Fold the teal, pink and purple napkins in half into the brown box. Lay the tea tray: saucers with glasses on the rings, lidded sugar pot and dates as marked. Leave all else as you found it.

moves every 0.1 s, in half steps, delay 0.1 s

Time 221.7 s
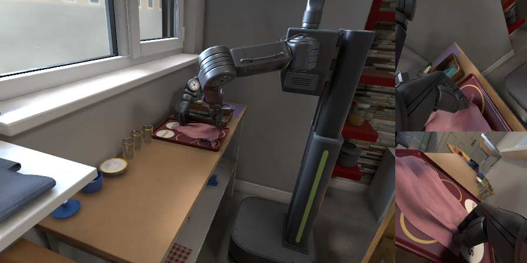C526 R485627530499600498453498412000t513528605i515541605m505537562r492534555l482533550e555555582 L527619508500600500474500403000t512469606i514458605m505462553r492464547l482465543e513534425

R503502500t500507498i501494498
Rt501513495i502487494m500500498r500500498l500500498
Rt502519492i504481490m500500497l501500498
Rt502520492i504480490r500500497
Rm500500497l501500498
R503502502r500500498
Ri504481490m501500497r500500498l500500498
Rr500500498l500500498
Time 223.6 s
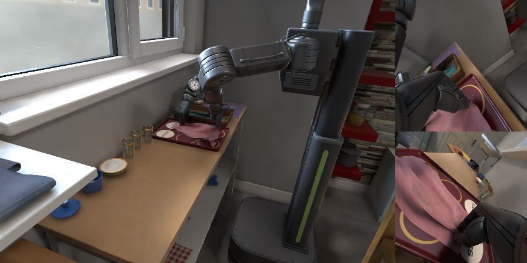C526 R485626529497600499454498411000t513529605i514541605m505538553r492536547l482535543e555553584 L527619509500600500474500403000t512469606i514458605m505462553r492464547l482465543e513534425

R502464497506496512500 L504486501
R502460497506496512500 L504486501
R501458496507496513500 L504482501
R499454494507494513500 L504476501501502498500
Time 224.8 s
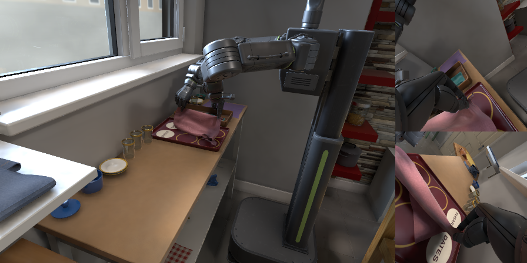C526 R482604525474596510462499407000t513529605i514541605m505538553r491536547l482535542e553533589 L527603507502600505471505404000t512469606i514458605m505462553r492464547l482465543e517527416

R495430486508494516500e497448500 L501432493507504498500
R497428490506496515500 L501430496508504496500
R498424493506496512500 L502428497508502496500e518482474
R500422497504498511500 L501424498511502496500e518478474
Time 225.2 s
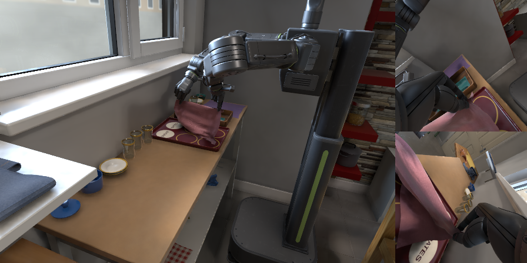C526 R480593523465593513465500406000t513529605i514541605m505538553r491536547l482535542e553525589 L526592506503600509469510405000t512469606i514458605m505462553r492464547l482465543e520525411

R500420500503500510500 L501422498511500496500e518478476
R502420501501500508500 L503420500511500496500e518482476
R502424501502500507500 L503424500511500496500
R502428501502500507500 L503430500510500497500
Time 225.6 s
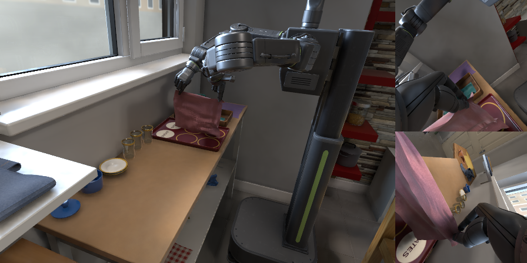C526 R480579523460591514465500406000t512529605i514541605m505538553r491536547l482535542e554518590 L526579506506599515469516406000t512469605i514458605m505462553r492464547l482465543e523522407

R502442501504500505500 L503442500508500496500
R502454501 L504456501
R503470502500500503500 L504472501504500498500
R503484502500500503500 L503484502
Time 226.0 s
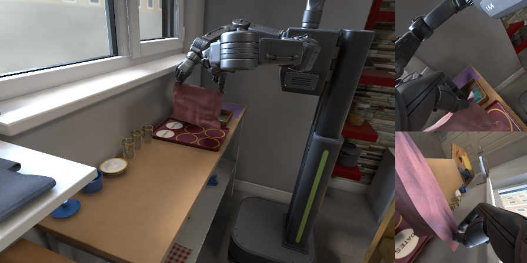C526 R480572523458590516465500406000t512529605i514541605m505538553r491536547l482535542e555514591 L526572506507598519470520407000t512469605i514458605m505462553r492464547l482465543e525521405

hold
hold
hold
hold
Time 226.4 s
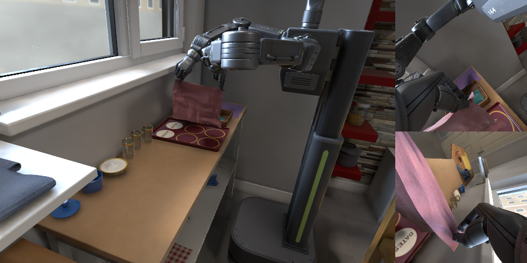C526 R480571523457589516465500406000t512529605i514541605m505538553r491536547l482535542e555513591 L526570506507598520470521407000t512469605i514458605m505462553r492464547l482465543e525521405

hold
hold
hold
hold
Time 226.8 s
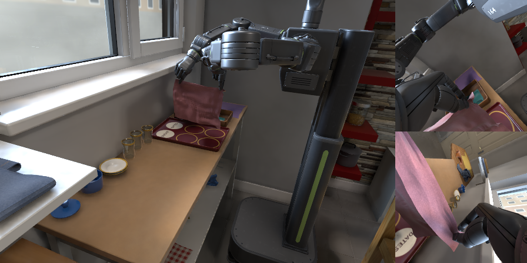C526 R480571523457589516465500406000t512529605i514541605m505538553r491536547l482535542e555513591 L526570506507598520470521407000t512469605i514458605m505462553r492464547l482465543e525521405

hold
hold
hold
hold
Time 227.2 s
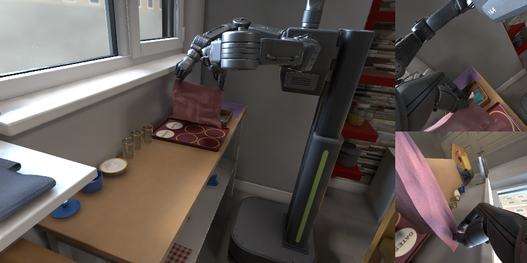C526 R480571523457589516465500406000t512529605i514541605m505538553r491536547l482535542e555513591 L526570506507598520470521407000t512469605i514458605m505462553r492464547l482465543e525521405

hold
hold
hold
hold
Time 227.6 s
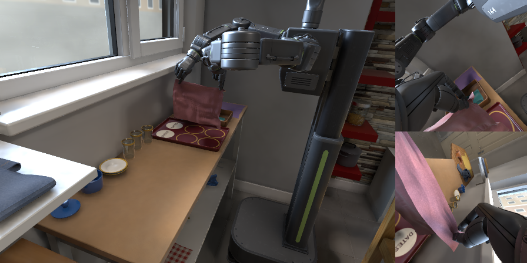C526 R480571523457589516465500406000t512529605i514541605m505538553r491536547l482535542e555513591 L526570506507598520470521407000t512469605i514458605m505462553r492464547l482465543e525521405

hold
hold
hold
hold
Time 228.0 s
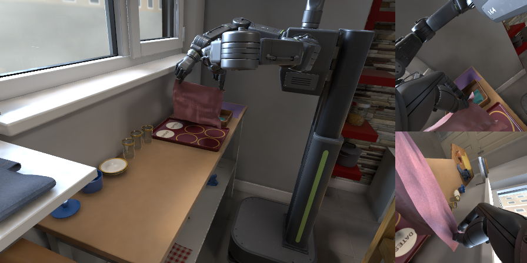C526 R480571523457589516465500406000t512529605i514541605m505538553r491536547l482535542e555513591 L526570506507598520470521407000t512469605i514458605m505462553r492464547l482465543e525521405

hold
hold
hold
hold
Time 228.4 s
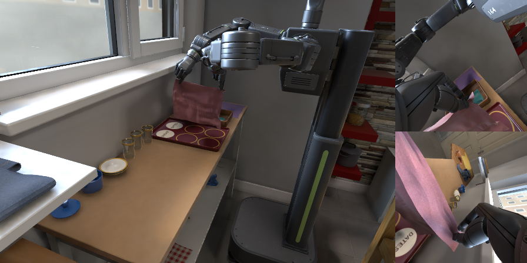C526 R480571523457589516465500406000t512529605i514541605m505538553r491536547l482535542e555513591 L526570506507598520470521407000t512469605i514458605m505462553r492464547l482465543e525521405

hold
R505498509 L507498508
R508498519 L508498519
R515498539500500503500 L515498539
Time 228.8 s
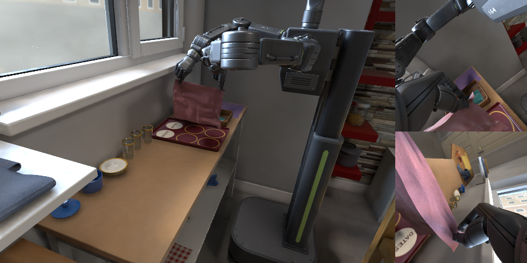C526 R480571525457589516465500406000t512529605i514541605m505538553r491536547l482535542e555513592 L527570507507598520470521407000t512469605i514458605m505462553r492464547l482465543e524520405

R519498560 L520496559
R524500580502500504500 L527496579e451472579
R529500593502500504500 L530494595e448466593
R533500601502500504500e557502567 L533494601e448462609
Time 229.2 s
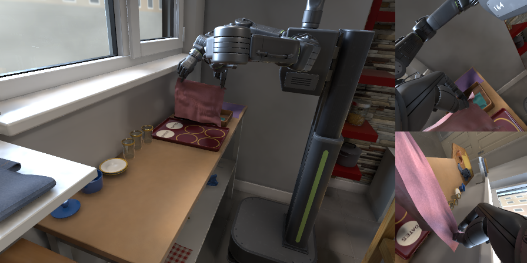C526 R483571536455588516465500406000t512529605i514541605m505538553r491536547l482535542e561514600 L530570519508598519470521407000t512469605i514458605m505462553r492464547l482465543e518517415

R535500605502500504500e561502568 L535494605e454462614
R535500605502500504500 L535494605e461464622
R535500605502500504500 L536494607e470462623
R533498607502500504500 L535494605
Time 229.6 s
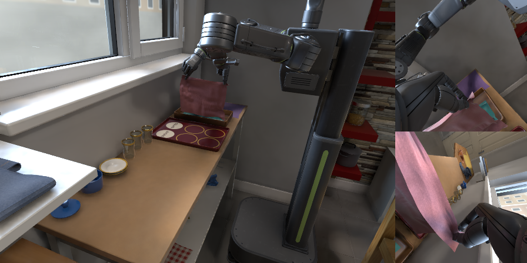C526 R487571550453587517466500406000t512529605i514541605m505538553r491536547l482535542e571514610 L534569533508598519470520407000t512469605i514458605m505462553r492464547l482465543e511511433

R533500607502500504500 L535494605
R533500607502500504500 L535494605
R533500604502500504500 L535492605
R531500597502500504500e565518538 L532494599e504484612
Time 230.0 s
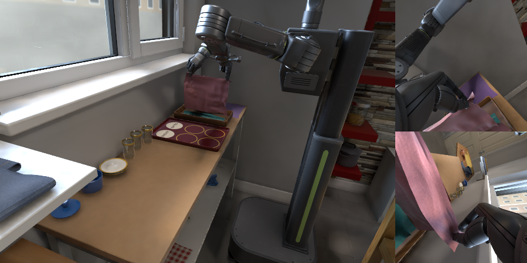C526 R493571569451586517466499406000t513529605i514541605m505538553r491536547l482535542e582517619 L539569551508598519469520407000t512469605i514458605m505462553r492464547l482465543e509507452

R530500589 L530496592502500501500
R524500577503500502500 L527496579
R521502564 L522498566
R518504555 L520500556
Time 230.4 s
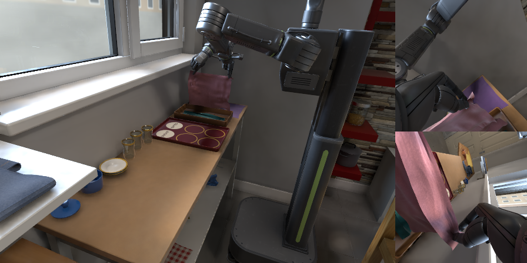C526 R496571581450585518466500406000t513529605i514541605m505538553r491536547l482535542e591520623 L543568564507598519469520407000t512469605i514458605m505462553r492464547l482465543e511506466

R516504548 L516502548
R514504541 L515502542
R513504535 L513504535
R510504526 L510504526
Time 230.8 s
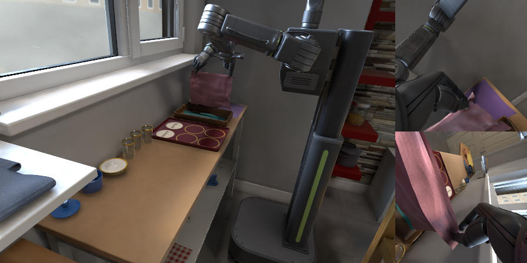C526 R498572588450585518466500406000t513529605i514541605m505538553r491536547l482535542e595522625 L545569571507598519469520407000t512469605i514458605m505462553r492464547l482465543e512507473

R508502516 L508504516
R504504508 L507504508
R503506502 L503506502
R500514500 L501514498e501504506
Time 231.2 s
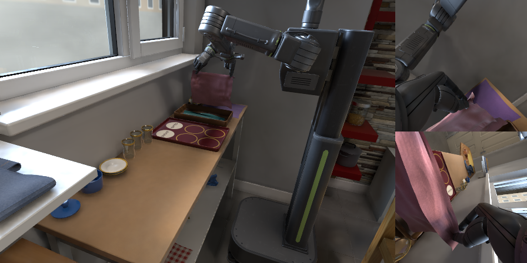C526 R499573590450585518466500406000t513529605i514541605m505538553r491536547l482535542e597523626 L546570573507598519469521407000t512469605i514458605m505462553r492464547l482465543e513507476

R498520496 L498520496e501506506
R496528495 L496528495
R496532492e484510495 L496532492
R493534489e482506494 L496534489
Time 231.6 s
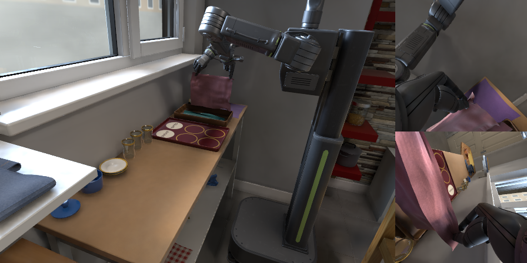C526 R498577590450585518466500406000t512529605i514541605m505538553r491536547l482535542e596524625 L545574572507598519469521407000t512469605i514458605m505462553r492464547l482465543e513508477

R494534485 L494534485
R492532481 L495532481
R494530478 L494530478
R492528474 L494530475e489528481
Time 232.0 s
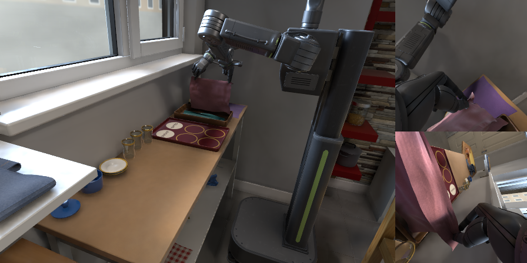C526 R497583587450585518466500406000t512529605i514541605m505538553r491536547l482535542e593525624 L544579570507598519469521407000t512469605i514458605m505462553r492464547l482465543e512511476

R492528471 L494528472499500502500e487536477
R491528470 L492528468497500500500e487536472
R490526467 L491528465496500502500
R490528464 L493528464494500501500
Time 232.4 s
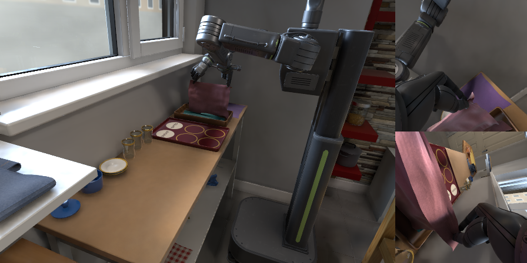C526 R495587583450585518466500406000t513529605i514541605m505538553r491536547l482535542e590526623 L542584566507598518469519407000t512469605i514458605m505462553r492464547l482465543e510516472

R488526463 L491528463495500504500
R489528461 L491528463493500502500
R489528461 L491528463
R489528461 L491528463494500501500
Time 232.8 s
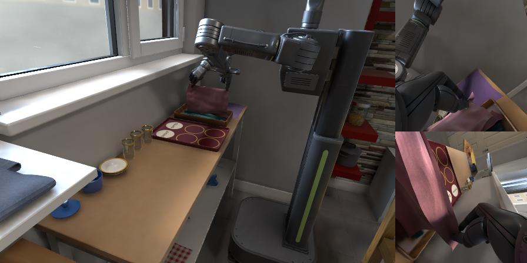C526 R494591578450585518466500406000t513529605i514541605m505538553r491536547l482535542e585527621 L540588561506599515469516406000t512469605i514458605m505462553r492464547l482465543e509517468

R488528463 L491528463496500502500
R488528463 L490530464496500502500
R490528464 L490530464
R490530464e466506479 L491532465
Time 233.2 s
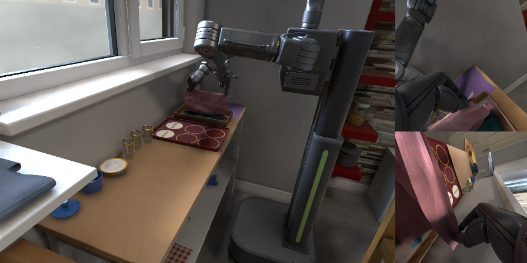C526 R492596573450585518466500406000t513529605i514541605m505538553r491536547l482535542e581529618 L538593556505599513469514406000t512469605i514458605m505462553r492464547l482465543e508519465

R491532465 L491532465
R491532465 L491532465
R490532467 L491532465
R490530467 L493532467
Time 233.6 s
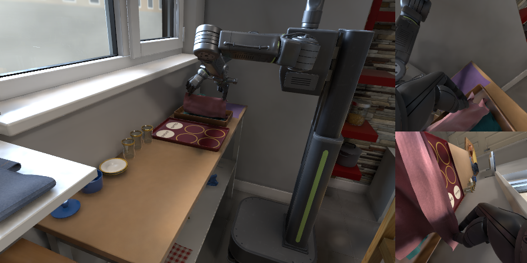C526 R490601568450585518466500406000t512529605i514541605m505538553r491536547l482535542e576530615 L537598551505599513469514406000t512469605i514458605m505462553r492464547l482465543e507522461

R490530467 L493532467499500502500
R492530468 L492532468
R492530468 L493530469496500502500
R492530468 L495530471493500502500
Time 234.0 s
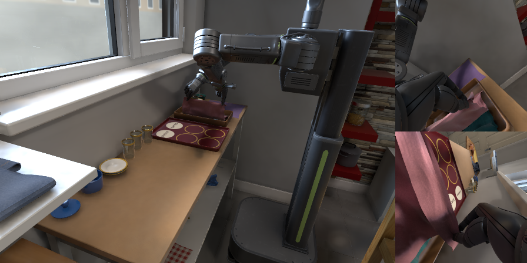C526 R488606563451585518466500406000t513529605i514541605m505538553r491536547l482535542e573533612 L535603545504599512469513406000t512469605i514458605m505462553r492464547l482465543e507525457

R492528468 L494528472492500504500
R492526474 L495526474492500504500
R494524475 L496524476493500502500
R496518482 L496518482494500501500
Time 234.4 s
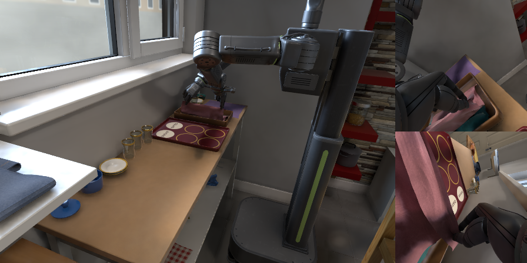C526 R487610559450585518466500406000t513529605i514541605m505538553r491536547l482535542e570537609 L534607542503600508469509405000t512469605i514458605m505462553r492464547l482465543e507526456

R498512486 L500512487496500502500
L501506493
hold
R502500497
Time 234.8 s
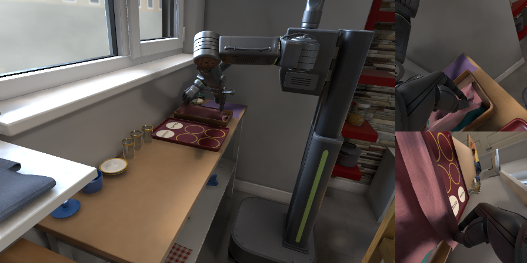C526 R486612558450585518466500406000t513529605i514541605m505538553r491536547l482535542e569539608 L533609541502600507469507405000t512469605i514458605m505462553r492464547l482465543e507527456

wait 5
R502498497 L505500496
hold
hold
hold
R502500497
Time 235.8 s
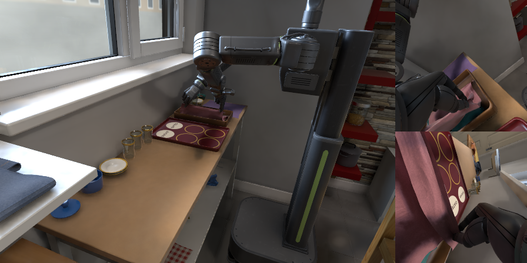C526 R486612558450585518466500406000t513529605i514541605m505538553r491536547l482535542e569539608 L533609540502600507469507405000t512469605i514458605m505462553r492464547l482465543e507527455

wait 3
L503500500
R503500500501500498500 L502502501
R503502502502500497500 L502504504
R504504505504500495500 L502508507
R504506511505500494500 L505510514498500499500
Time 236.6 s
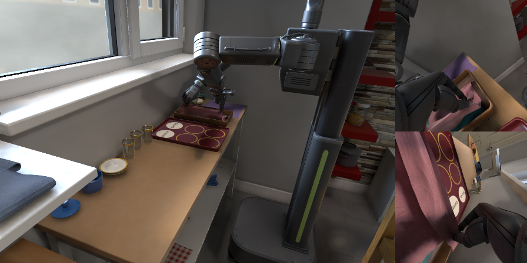C526 R486612558452585519466502406000t512529605i514541605m505538553r491536547l482535542e569538608 L533610541502600507469507405000t512469605i514458605m505462553r492464547l482465543e507527456

R506506515506500492500 L508510519
R510506520509500492500 L509508525
R513506523509500495500 L513506528
R514506524511500496500 L512508530
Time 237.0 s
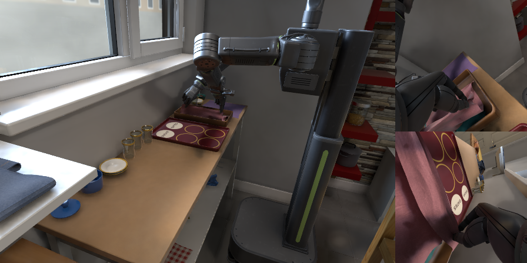C526 R487614561455586522466506406000t512529605i514541605m505538553r491536547l482535542e568537608 L534611544503600506469506405000t512469605i514458605m505462553r492464547l482465543e507529460

R514508524511500496500 L515508529
R512510524511500496500 L514510531e504514534
R512512524511500496500e498492499 L515512529e504514534
R512512524511502496500 L515514529e505514532
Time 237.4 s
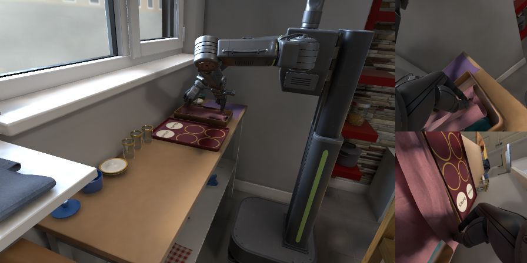C526 R489615565457586527466512407000t512529605i514541605m505538553r491536547l482535542e569536609 L536613549503600506469506405000t512469605i514458605m505462553r492464547l482465543e508531465

R512512524511502496500 L513514528
R513514523511500496500 L513516528
R511512521511500496500 L513516525e507528521
R510512520511500496500 L512518524e508536516
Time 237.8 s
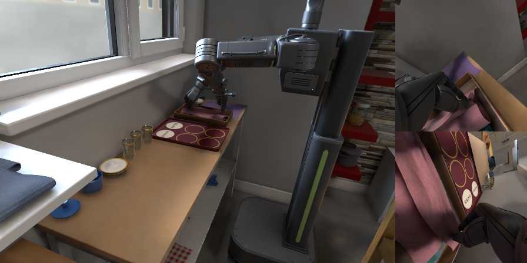C526 R491618570459585532466519408000t512529605i514541605m505538553r491536547l482535542e569535609 L538615554503600506469506405000t512469605i514458605m505462553r492464547l482465543e509534469

R509512517510500497500 L511518521e509540512
R509514515510500497500 L511520519e509538512
R507514513510500497500 L509522517e510540510
R509516512 L508522516502500501500e510538510
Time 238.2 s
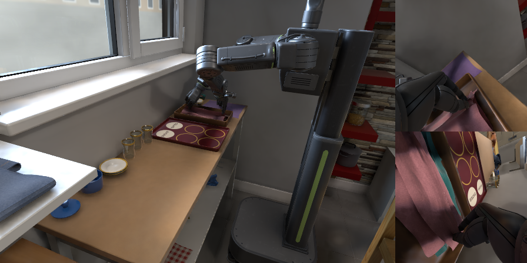C526 R491620572460584536466523409000t512529605i514541605m505538553r491536547l482535542e569535609 L539618557503600506469506405000t512469605i514458605m505462553r492464547l482465543e510540471

R507514511507500498500 L508522516e509536507
R505516509507500498500 L507522513
R505516506 L507522511
R505518504 L505520506
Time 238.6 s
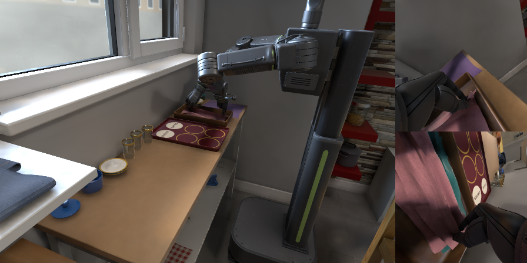C526 R492622574461583539467527410000t512529605i514541605m505538553r491536547l482535542e569536608 L540622560503600506469507405000t512469605i514458605m505462553r492464547l482465543e512545472

R505516504 L505516504
R504512501 L504514501
R503508500 L503510500
hold
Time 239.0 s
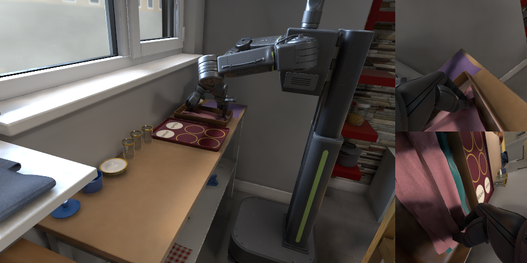C526 R492625575461583539467527410000t512529605i514541605m505538553r491536547l482535542e569538608 L540625561503600506469507405000t512469605i514458605m505462553r492464547l482465543e512547473

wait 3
R503498500 L503498500
R504500501 L504500501
R505500504 L505500504
R505500506 L506500505
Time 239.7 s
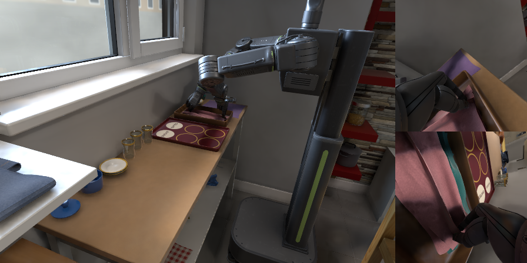C526 R493625575461583539467527410000t512529605i514541605m505538553r491536547l482535542e569538608 L540625561503600506469507405000t512469605i514458605m505462553r492464547l482465543e513547474

R505500509 L505500506
R505500509 L505500506t503477491i504520490
R505500506t502516495i503487494m500499502r500500501l500500501 Lt502482493i503514493m500500502r500500501l500500501
R505498504t501508498i501498499m500498506r500498505l500499503 L504498501t501491497i501505498m500500505r500501505l500501502
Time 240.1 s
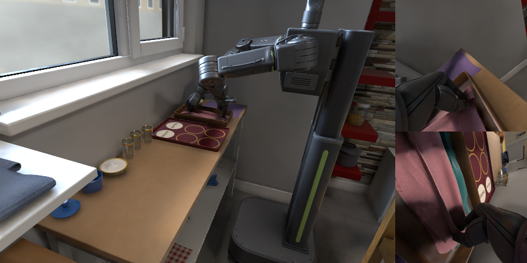C526 R493625577461583539467527410000t512529605i514541605m505538553r491536547l482535542e569538609 L540625562503600506469507405000t512469605i514458605m505462553r492464547l482465543e513547475

Rt500500499i499509501m500500507l501498506 Lt500502499i499493500m500501508l501502506
R504496501t501499500i499510501m500500507r500499507l500499504 L503496500t501504499i499492500r500501507l500501504
R503498500t500497500i498510500l500500502 Lt501505499i499492500m500500504
Ri499504500m500500502r500500502l500500501 Lt501503500i500496500r500501503l500500501
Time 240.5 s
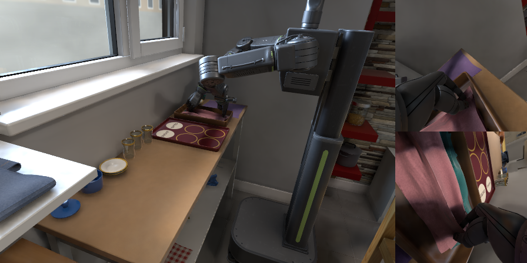C526 R493625578461583539467527410002t513529604i513550606m505537561r491534554l482533548e570538609 L541625563503600506469507405002t513471604i513450605m505463561r492466555l482466548e513547475

Rt500499500m500500501r500500501l501500501 Lt500501500i500499500m500500501l500500501
Rt500498500i500501500 Lt500502500i500498500l501501502
Rl500500501 Ll500500501
R503496500t500497500i500502500l500500501 Lt500503500i499497500l500500501
Rt500497500i500503500 Lt500503500i499497500l500500501
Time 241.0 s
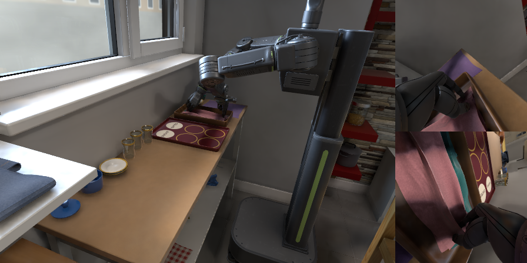C526 R493625578461583539467527410005t513526604i513552605m505537562r491534555l482533549e570538609 L541625563503600506469507405006t513474604i513448605m505463562r492467556l482467549e513547475

L504498498
Li500499500
Rt500498500i499503500 Lt500502500i500498500
R503496500t500498500 L503496500i500498500
R503494500t500497500i500503500 L503494500t500503500i500497500
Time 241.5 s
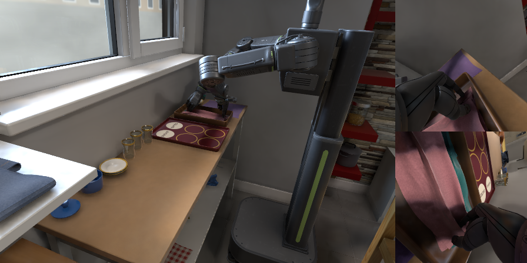C526 R493625578461583539467527410010t512523604i513555605m505537562r491534555l482533549e570538609 L541625563502600506469507405011t512477604i513445605m506463562r492467556l482467550e513547475

R504490501 L503490500
R504486501t500497500i500502500 L503486500t500503500i500497500
R506484499i499502500 L503484500
R507480501t500497500i499503500 L503482500t500503500i500497500
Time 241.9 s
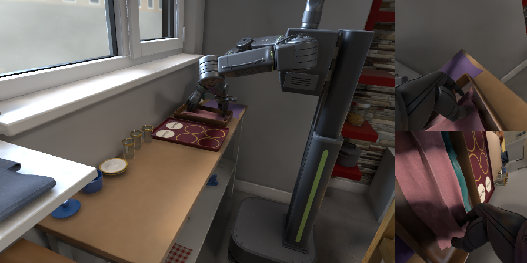C526 R494624578461583539467527410014t512520604i513558605m505537562r491534555l482533549e571537610 L541623563503600506469507405015t512480604i513442605m506463562r492467556l482467550e513546475

R509478502497500500500i500503500 L504478501
R509472505t500498500 L505474504t500503500i500497500
R512464507492500501500t500498500i500502500 L508468506497502500500
R517456511487502500500t500497500i500502500 L511462509496502502500t501503500i500497500
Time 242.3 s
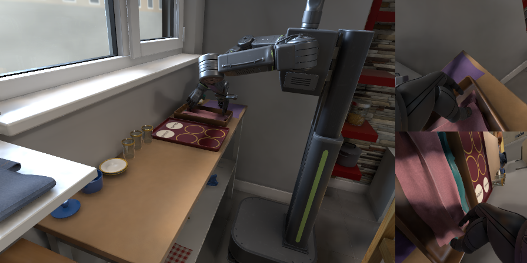C526 R495620579461584538467526409019t512518604i513561605m505537562r491534555l482533549e573534612 L541620564503600506469507405020t512483604i513438605m505463562r492467556l482467550e512545476

R522448514483502502500i500502500 L515458509493504502500
R523444516480500502500t500497500i500502500 L519454512493504502500t500503500i500498500
R523442516479500501500i500502500e548482532 L519452512493504502500
R523444516479500501500t501498500i500502500e542486528 L517454511495502504500i500499500
